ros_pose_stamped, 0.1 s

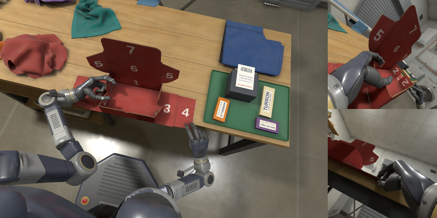R 398 -299 782, 87 47 -17, 15 8 99, 0, tips 18 40 124, 27 55 125, 5 56 125, -10 42 56, -22 42 51. L 446 59 855, -3 -99 -15, -99 5 -14, 52, tips 27 -18 124, 24 -85 125, 10 -86 125, -10 -41 65, -21 -40 58. Base. Camera 165 -201 1610, 33 3 -95, 23 -97 5
right_pose: {position: {x: 0.3984, y: -0.2991, z: 0.7815}, orientation: {x: 0.392, y: 0.655, z: 0.556, w: 0.329}}
right_gripper: {position: 0.0005}
right_thumb: {thumb_x: 0.0185, thumb_y: 0.0399, thumb_z: 0.1241}
right_index: {index_x: 0.0267, index_y: 0.0552, index_z: 0.1253}
right_middle: {middle_x: 0.0046, middle_y: 0.0555, middle_z: 0.1246}
right_ring: {ring_x: -0.0100, ring_y: 0.0425, ring_z: 0.0560}
right_little: {little_x: -0.0219, little_y: 0.0423, little_z: 0.0509}
left_pose: {position: {x: 0.4455, y: 0.0588, z: 0.8553}, orientation: {x: 0.490, y: -0.578, z: 0.486, w: 0.436}}
left_gripper: {position: 0.0524}
left_thumb: {thumb_x: 0.0269, thumb_y: -0.0180, thumb_z: 0.1241}
left_index: {index_x: 0.0238, index_y: -0.0852, index_z: 0.1253}
left_middle: {middle_x: 0.0101, middle_y: -0.0857, middle_z: 0.1254}
left_ring: {ring_x: -0.0096, ring_y: -0.0407, ring_z: 0.0651}
left_little: {little_x: -0.0214, little_y: -0.0396, little_z: 0.0582}
base: {forward: 0.0000, left: 0.0000, turn_left: 0.000}

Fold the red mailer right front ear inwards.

right_pose: {position: {x: 0.3992, y: -0.2995, z: 0.7805}, orientation: {x: 0.393, y: 0.657, z: 0.554, w: 0.328}}
right_gripper: {position: 0.0054}
right_thumb: {thumb_x: 0.0184, thumb_y: 0.0365, thumb_z: 0.1241}
right_index: {index_x: 0.0280, index_y: 0.0577, index_z: 0.1252}
right_middle: {middle_x: 0.0046, middle_y: 0.0585, middle_z: 0.1246}
right_ring: {ring_x: -0.0105, ring_y: 0.0420, ring_z: 0.0567}
right_little: {little_x: -0.0214, little_y: 0.0419, little_z: 0.0512}
left_pose: {position: {x: 0.4451, y: 0.0592, z: 0.8443}, orientation: {x: 0.492, y: -0.572, z: 0.484, w: 0.443}}
left_gripper: {position: 0.0610}
left_thumb: {thumb_x: 0.0153, thumb_y: -0.0089, thumb_z: 0.1241}
left_index: {index_x: 0.0237, index_y: -0.0845, index_z: 0.1253}
left_middle: {middle_x: 0.0061, middle_y: -0.0855, middle_z: 0.1256}
left_ring: {ring_x: -0.0096, ring_y: -0.0408, ring_z: 0.0648}
left_little: {little_x: -0.0215, little_y: -0.0398, little_z: 0.0582}
base: {forward: 0.0000, left: 0.0001, turn_left: 0.000}
